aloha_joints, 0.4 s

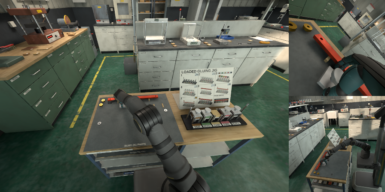R joints -32 50 -6 66 -23 31 43, 623 263 31, 4 0 -100, 100 5 4, 56, tips 13 5 104, 18 74 106, 3 73 104. Torso joints 373. Base. Camera 18 149 633, 74 -8 -66, -10 -99 0
[-0.559, 0.874, -0.108, 1.149, -0.409, 0.538, 0.758, 0.69, 0.013, 0.005, 0.104, 0.018, 0.074, 0.106, 0.003, 0.073, 0.104, 0.373, 0.000, 0.000, 0.000]

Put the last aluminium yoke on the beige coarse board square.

[-0.526, 0.922, -0.068, 1.100, -0.380, 0.585, 0.715, 0.63, 0.013, 0.010, 0.104, 0.018, 0.070, 0.106, 0.003, 0.069, 0.105, 0.371, 0.000, 0.000, 0.000]
